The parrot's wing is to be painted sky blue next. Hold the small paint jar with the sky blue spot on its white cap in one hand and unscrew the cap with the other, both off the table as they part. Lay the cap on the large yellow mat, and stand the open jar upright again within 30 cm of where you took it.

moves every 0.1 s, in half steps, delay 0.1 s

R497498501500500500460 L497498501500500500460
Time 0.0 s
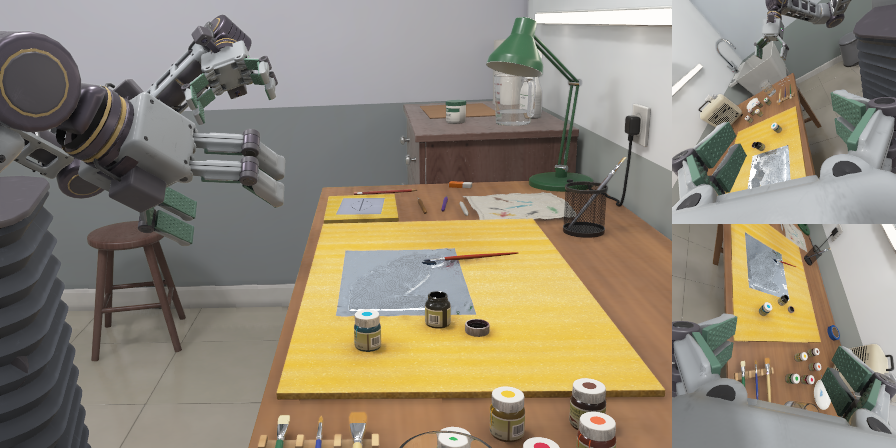C516 R471540413559560555581459458112e371564334 L454526530515537408404528496112e363562592

R505504512499504506460 L501502494498496499460
R518516530500508518460 L508506486496492500460
R526522541499512522463 L511512479495488502465
R525522538498512521500 L514516478494486503500
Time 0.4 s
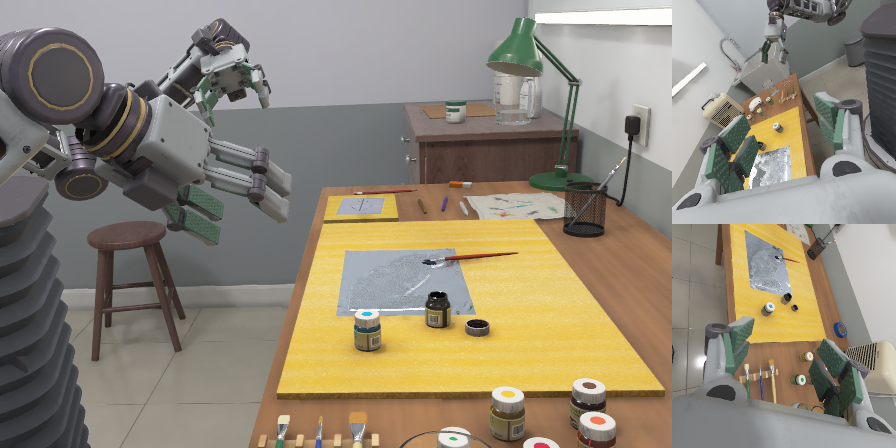C516 R473542416557563553582463456083e376560332 L455527529517536408404528493083e362563591

R521520536499512520500 L513516475493486501500
R518516534500512518500 L510516476493488501500
R515514528499510515500e551426484 L510514478496490500500
R512512520500510513500 L509512480496492500500
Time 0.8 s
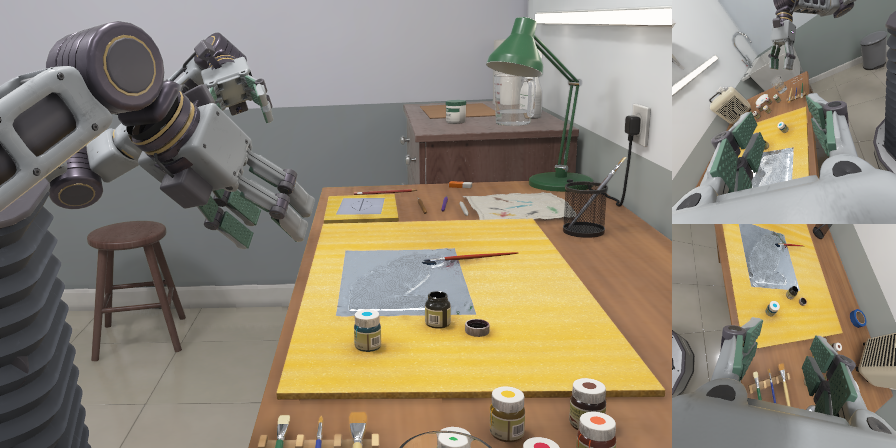C516 R479547425550573547582476448064e389546327 L459532523526532409405525481067e359567589

R511510517500508513500 L509512482496494500500
R510510519499508511500e542518527 L509514482495494502500
R513510523499508511500e547544543 L511514479495492502500
R517516532498512517500e561556560 L514520474495488502500
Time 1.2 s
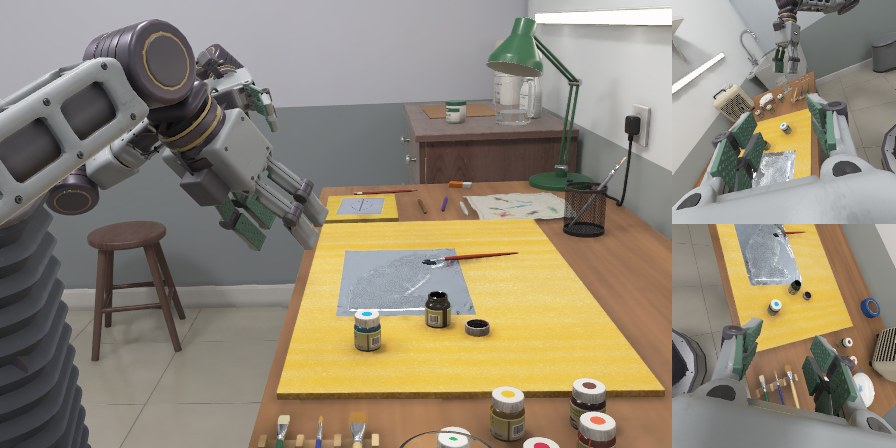C516 R482550429547577543580483443064e398540328 L461535519531529409406524476066e358570587

R521518538496514520500e570550569 L518526466493486501500
R524522544495518522500 L522532462490486502500
R527526546494522524500 L524536459490484502500
R530528550493524526500e575518581 L526540455488482501500
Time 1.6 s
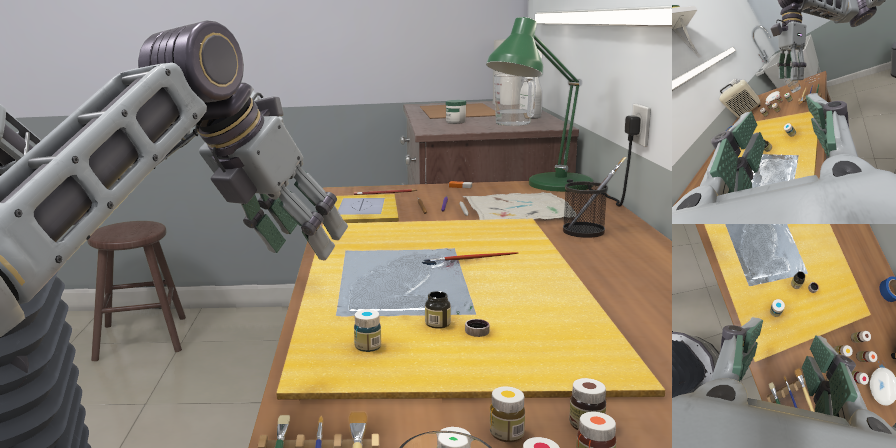C516 R488555437538585536575494434064e411550341 L466542511539524411408521466066e357574583

R530528550492526528500e571508579 L525542452487480502500
R529530547490526527500 L524544454487480502500
R527530546490526524500 L526544455486482501500
R524532544490526524500 L525546457486482501500
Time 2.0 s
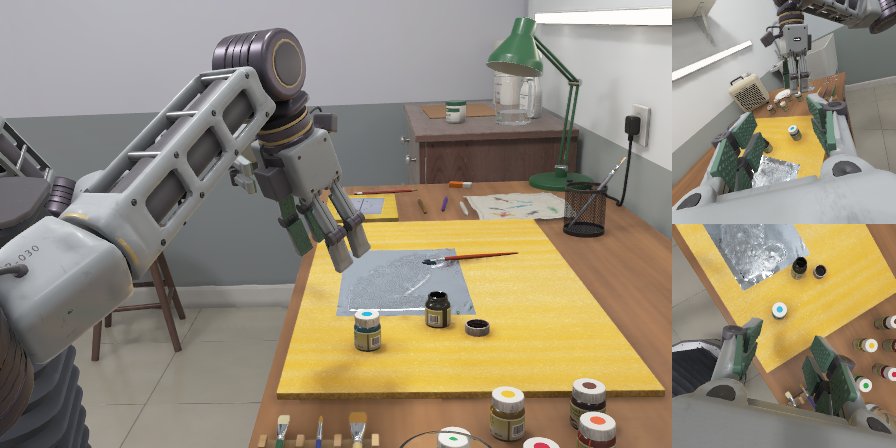C516 R495562447526594524561504421064e425552358 L472551501550517415414516452067e354581576

R525534543488528523500 L524548459486482501500
R524538540487528520500e539482566 L523550458487482500500
R521542536487528520500e539468555 L523552460487482500500
R518542530487528520500e534470552 L520548463486482501500
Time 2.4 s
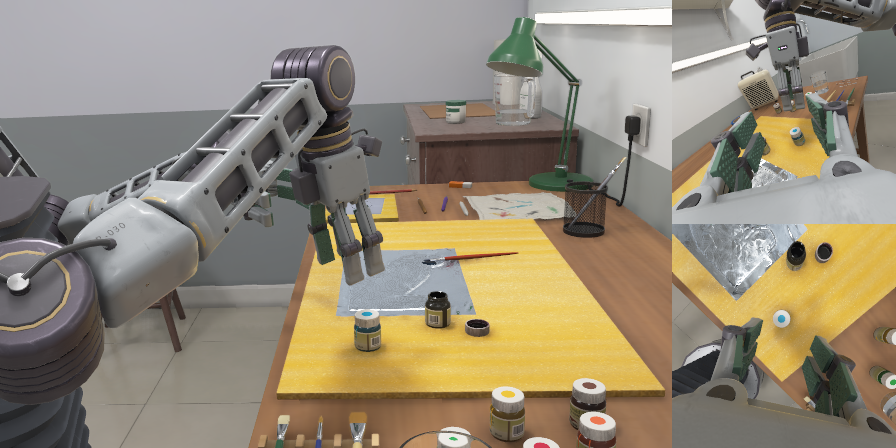C516 R500571456513598512543505410064e435552374 L477562492560509421420510440066e351587567

R516544525486526518500e527478551 L518544471486482501500
R512538520488520514500e520482543 L512534477486484501500
R506526510494514508500e512492529 L508526484488486501500
R502512505496508503500e504498518 L505514491491490500500
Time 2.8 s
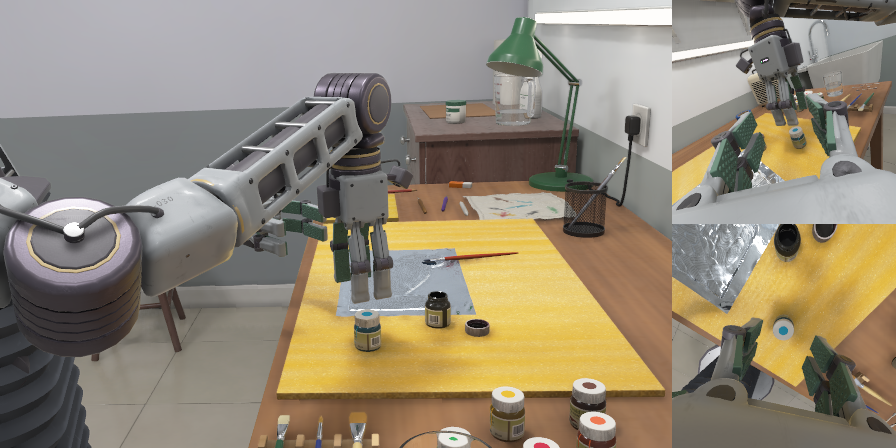C516 R504580461501600501527501404064e441546384 L481571486569502428428502431067e347593556

R499504502497504501500 L500504496496494500500
L498498499
hold
hold
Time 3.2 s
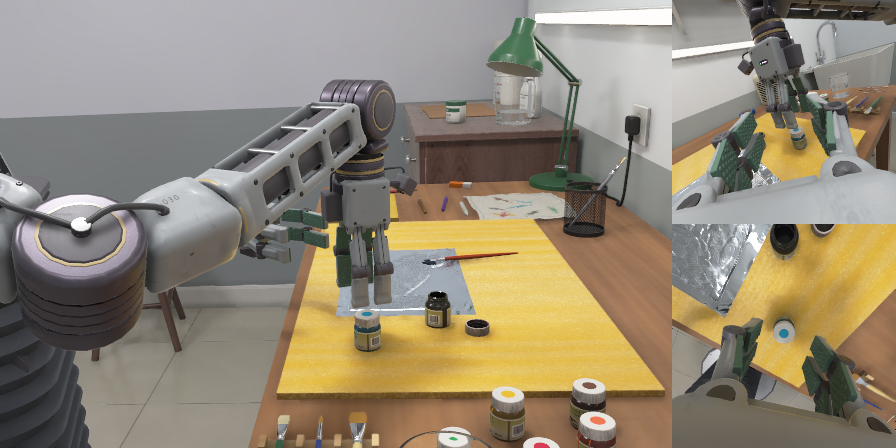C516 R504581462500600500524500403064e441546386 L482573485572500431431500428066e345594553

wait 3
R496496498 L498494499
R496494500 L496492498
hold
hold
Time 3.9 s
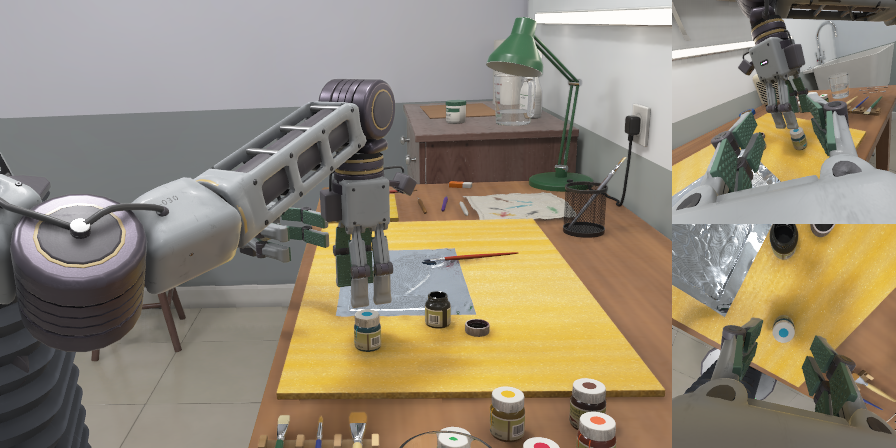C516 R504581461500600500524500403064e441546386 L482572485572500431431500428067e345594553

hold
R502514501
R504532505
R504538505
R501532503
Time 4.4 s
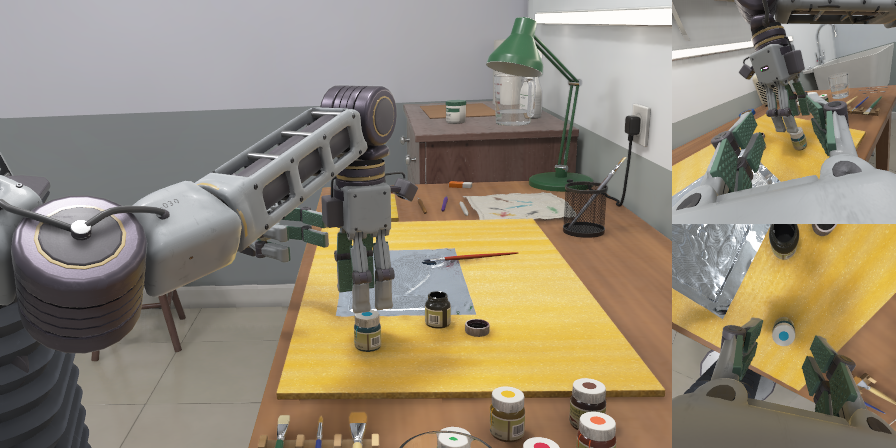C516 R504584462500600500524500403064e441547386 L482572485572500431431500428067e345594553

R500522500
R498512499
R498502499
hold
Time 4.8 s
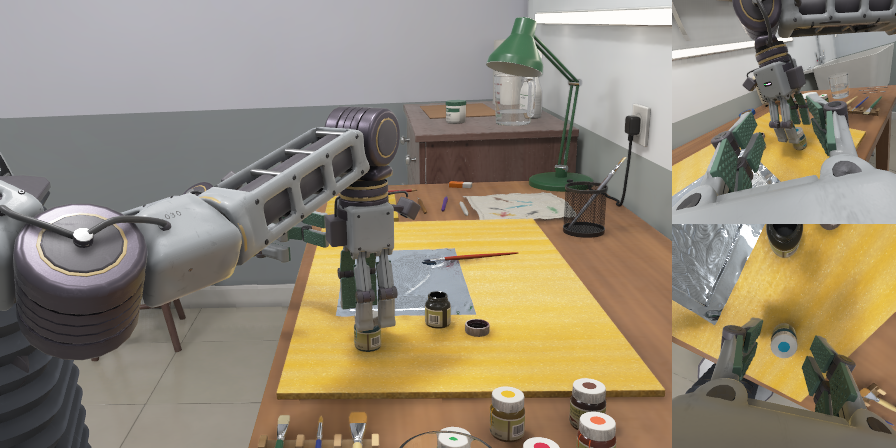C516 R505590462500600500524500403064e440548387 L482572485572500431431500428067e345594553

hold
R497496501500500500460
R497496501500500500460
R497498501500500500460
R498498499500500500465
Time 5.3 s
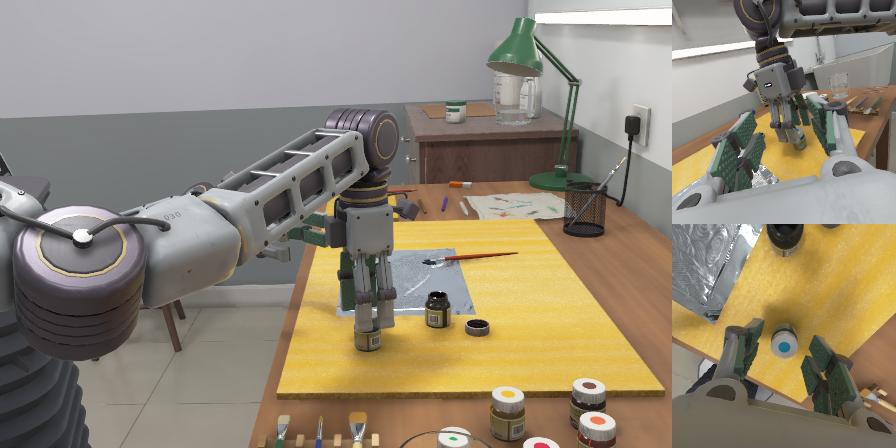C516 R505590462500600500524500403055e440548387 L482572485572500431431500428067e345594553

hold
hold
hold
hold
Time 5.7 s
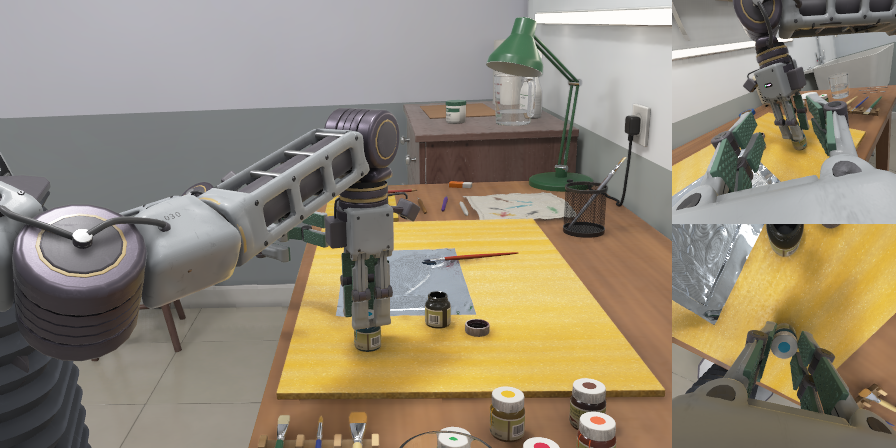C516 R505590462500600500524500403030e440548387 L482572485572500431431500428067e345594553

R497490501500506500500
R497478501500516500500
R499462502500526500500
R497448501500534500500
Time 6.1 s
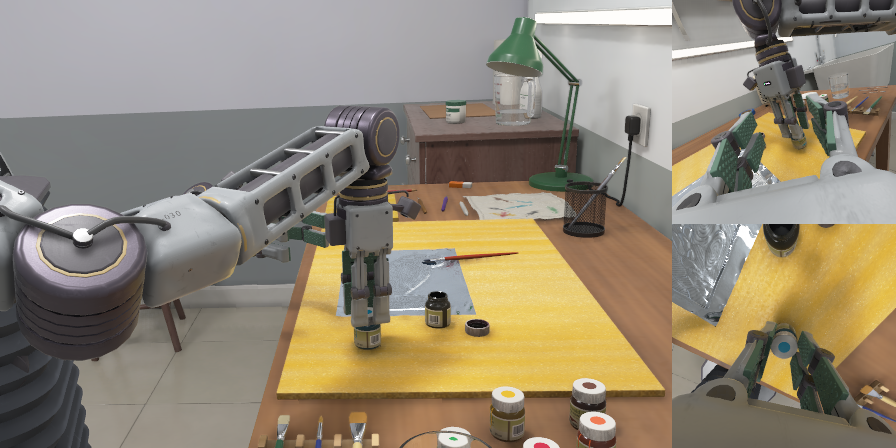C516 R505589462500600500519500402030e440548387 L482572485572500431431500428066e345594553

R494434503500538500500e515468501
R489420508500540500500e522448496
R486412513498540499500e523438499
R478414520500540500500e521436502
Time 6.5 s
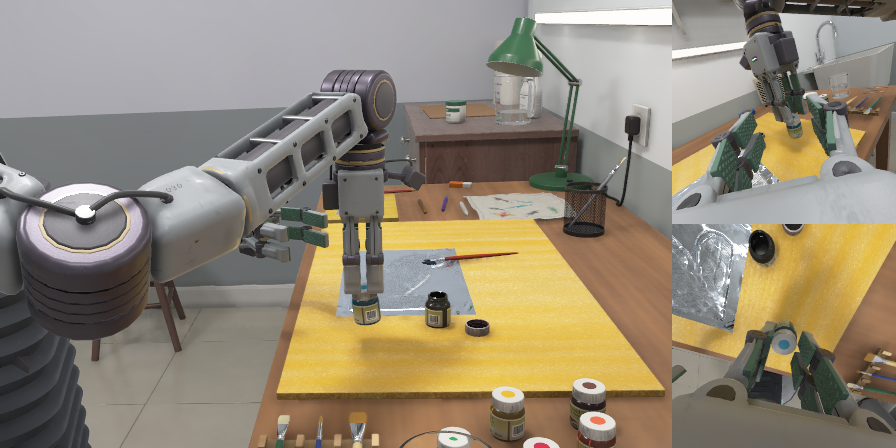C516 R504578463500600500496500400032e443542386 L482572485572500431431500428067e345594553

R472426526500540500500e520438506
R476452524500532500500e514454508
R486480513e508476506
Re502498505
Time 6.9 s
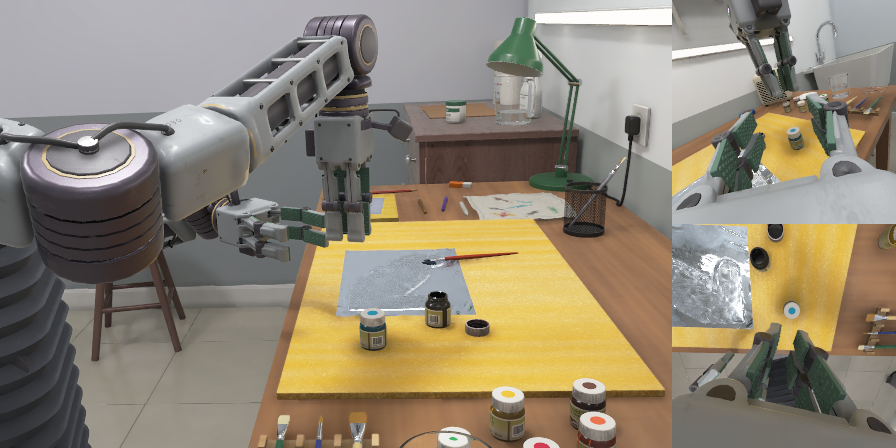C516 R499561468501600500466500406020e447530386 L482572485572500431431500428067e345594553

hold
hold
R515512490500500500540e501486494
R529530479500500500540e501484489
